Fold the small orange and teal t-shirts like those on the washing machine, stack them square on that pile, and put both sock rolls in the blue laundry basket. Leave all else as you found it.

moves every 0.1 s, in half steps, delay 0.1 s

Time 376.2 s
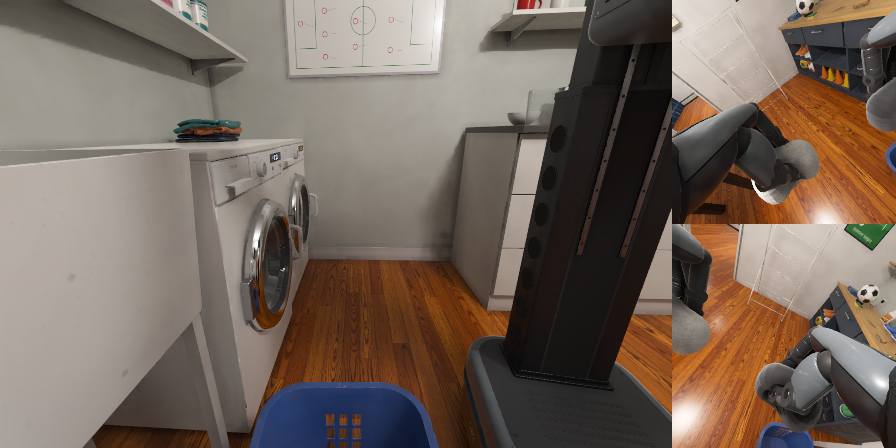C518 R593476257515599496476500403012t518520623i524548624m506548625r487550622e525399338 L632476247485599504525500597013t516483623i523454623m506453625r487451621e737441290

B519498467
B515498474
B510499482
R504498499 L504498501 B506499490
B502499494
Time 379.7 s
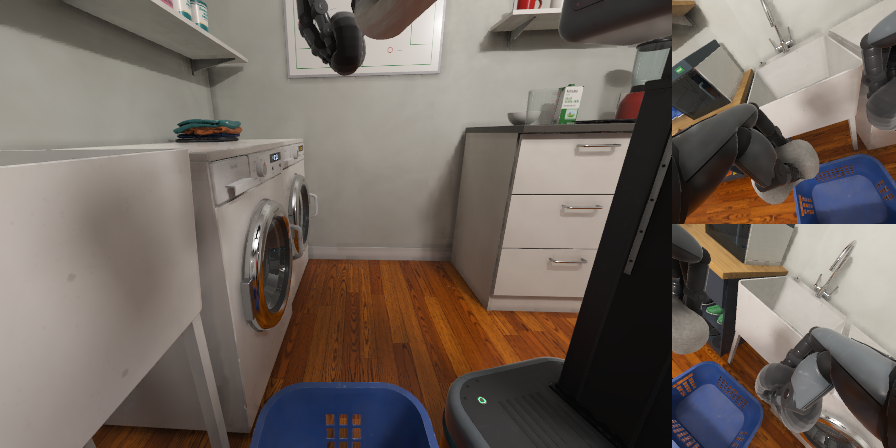C518 R500476353503599485402500480012t518520623i524548624m506548625r487550622e543399451 L508476314497599515598500519013t516483623i523454623m506453625r487451621e588441238

hold
hold
hold
R501522498501500498500 L499522497501502498500 B500500500
R499546496501500496500 L497546497499502496500
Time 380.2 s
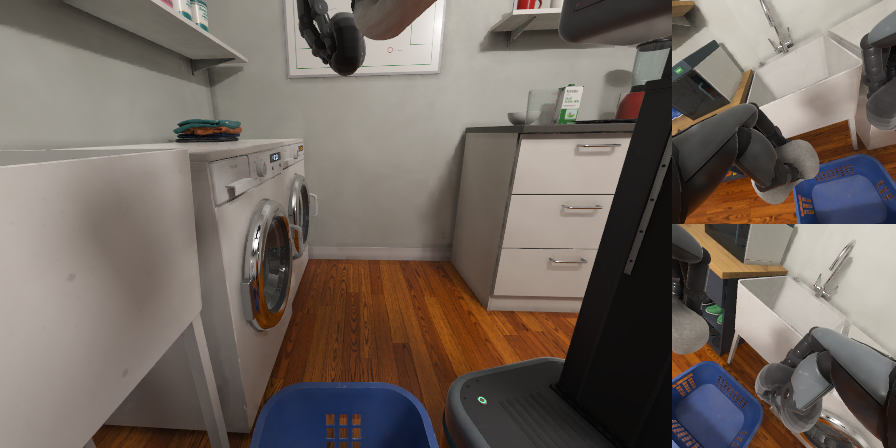C518 R500476354503599485402500480012t518520623i524548624m506548625r487550622e543399451 L507476314497599516598500519013t516483623i523454623m506453625r487451621e588441238

R496572494501502492500 L494570494500502494500
R494586492501502492500 L491586490501504492500
R496594492503502492500e468542470 L493596491501504490500
R499592491503502492500e471542469 L493594491501504492500
R499592491501502492500e473546467 L493592491501504492500
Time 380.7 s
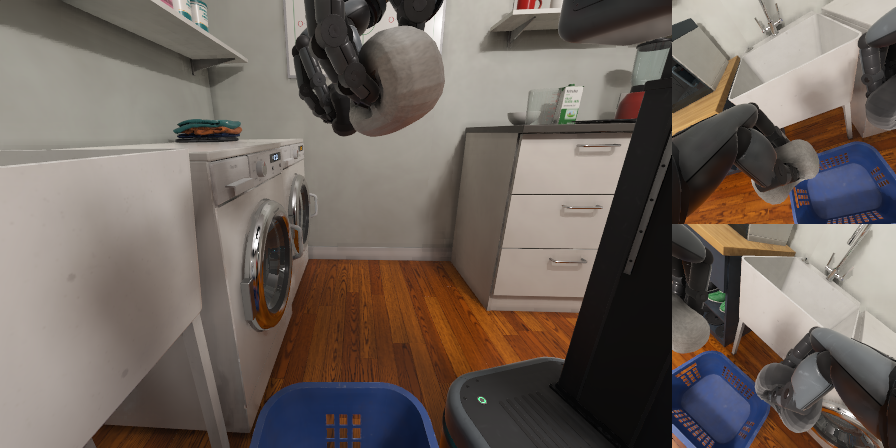C518 R499498352510599487402508482012t518520623i524548624m506548625r487550622e536408445 L506498312505599516598492516013t516483623i523454623m506453625r487451621e589449240

R496592492501502492500 L493592491501504492500
R496594492501502492500 L493592491501504492500
R498592493501502492500 L493594489501504492500e495526515
R498590493501502492500 L493592491501504492500
R497592490503502492500e488556462 L493592491501504492500
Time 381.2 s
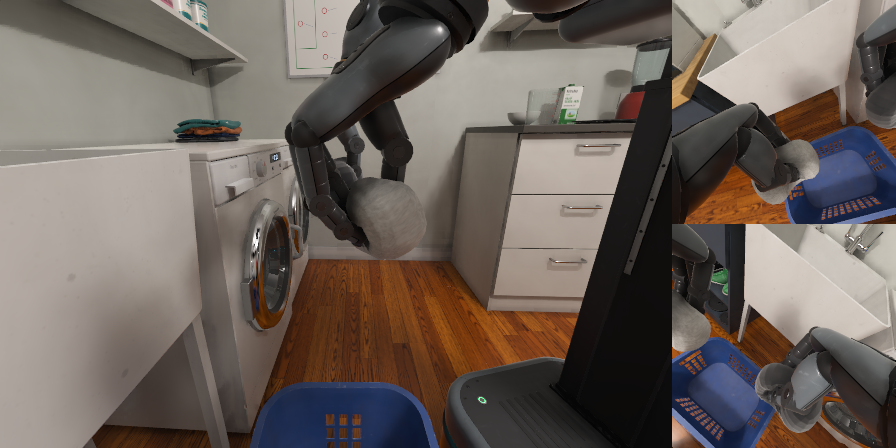C518 R499523350518598488403516483012t518520623i524548624m506548625r487550622e530423436 L504523309514598516598484512013t516483623i523454623m506453625r487451621e589457243

R497592490503502492500e491554461 L493594491501504492500
R497592490501502492500e494556462 L493592491501504492500
R498594493501502492500e499562461 L493592491501504492500
R496592492501502492500e503560461 L493592491501504492500
R496590492503502492500e506560458 L493592491500504494500
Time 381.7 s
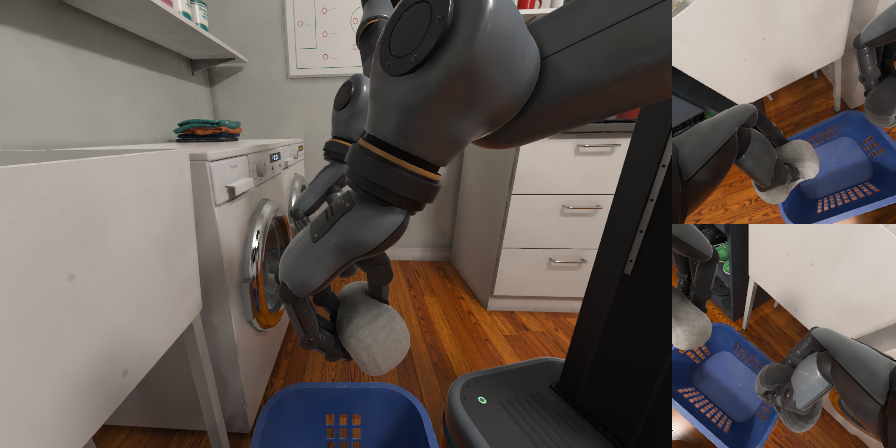C518 R498549347527596489404525485012t518520623i524548624m506548625r487550622e528439426 L503549307524596516597475507013t516483623i523454623m506453625r487451621e586465251

R496592492503502492500e512564455 L493594491500504494500
R496592492503500492500e517562453 L493592491501504492500
R498592493500502494500e520562448 L493590491501502492500
R498576493500502494500e521554452 L494574492500502494500
R498554495e520540462 L496554494499502496500
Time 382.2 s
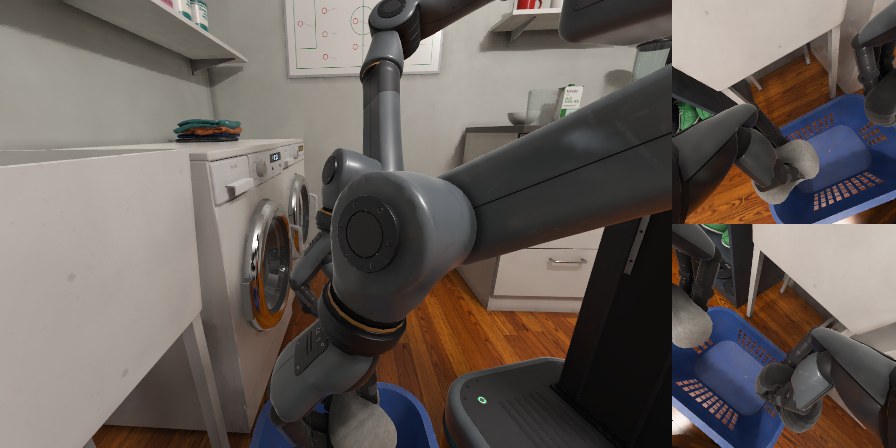C518 R498576345535593490407534487012t518520623i524548624m506548625r487550622e533458410 L501576305533593516594466503013t516483623i523454623m506453625r487451621e579474267

R499528497e512522479 L497530497
Re504508495
hold
R500500500
hold
